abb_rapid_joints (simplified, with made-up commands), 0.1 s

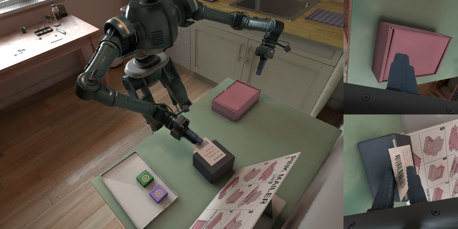R joints 83 60 -120 108 -28 -46 34, 580 -279 80, 96 11 -26, 26 -2 97, 19. L joints 65 43 -51 83 90 -86 35, 550 199 145, 11 -49 -87, 1 -87 49, 0. Torso joints 357. Base. Camera 915 -695 783, -53 46 -71, 70 71 -7
T_ROB_R: MoveAbsJ [82.9,60.2,-120.1,107.8,-27.8,-46.3,34.1], v10, fine, tool0;
T_ROB_R: g_MoveTo 19.4;
T_ROB_L: MoveAbsJ [64.8,43.4,-51.5,83.1,90.5,-86.1,35.1], v10, fine, tool0;
T_ROB_L: g_MoveTo 0.0;
Set_torso [357.2];
Set_base [0.0,0.0,0.0];

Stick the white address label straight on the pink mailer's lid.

T_ROB_R: MoveAbsJ [82.9,60.2,-120.1,107.8,-27.8,-46.3,34.2], v10, fine, tool0;
T_ROB_R: g_MoveTo 0.0;
T_ROB_L: g_MoveTo 1.1;
Set_base [0.0,-0.1,0.0];
